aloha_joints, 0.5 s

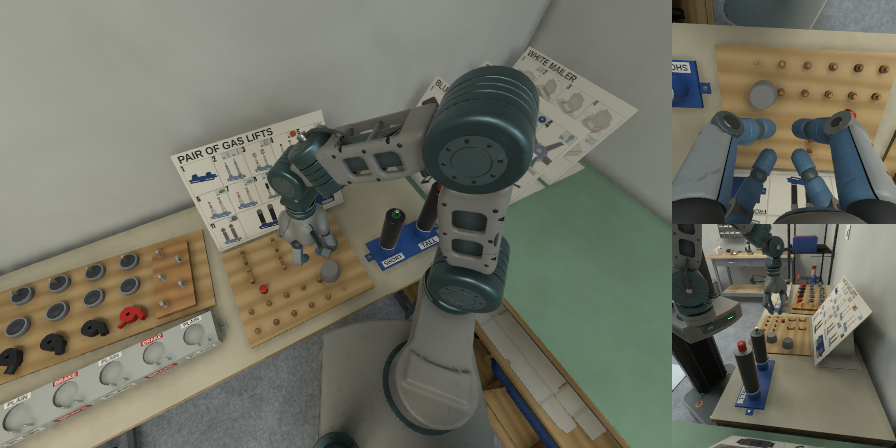R joints 19 -85 11 122 1 48 -10, 348 237 163, 0 -1 -100, 25 97 -1, 33, tips 0 -26 158, 26 0 157, 0 26 157, -26 0 157. Torso joints 587. Base. Head 1 57. Camera 10 164 786, 55 1 -84, 2 -100 0
[0.325, -1.480, 0.184, 2.122, 0.009, 0.843, -0.168, 0.20, 0.000, -0.026, 0.158, 0.026, 0.000, 0.157, 0.000, 0.026, 0.157, -0.026, 0.000, 0.157, 0.587, 0.000, 0.000, 0.000, 0.017, 0.993]

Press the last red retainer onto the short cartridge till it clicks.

[0.146, -1.501, 0.477, 1.927, 0.002, 0.737, -0.098, 0.20, 0.000, -0.025, 0.158, 0.026, 0.000, 0.157, 0.000, 0.025, 0.157, -0.025, 0.000, 0.157, 0.587, 0.000, 0.000, 0.000, 0.016, 0.993]
